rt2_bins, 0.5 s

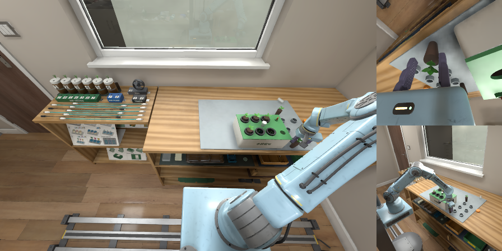R 435 -394 67, 0 1 -100, 33 94 1, 46. Base. Camera 16 187 698, 63 2 -78, 3 -100 0

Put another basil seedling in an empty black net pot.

0 128 128 128 128 128 128 167 128 128 128
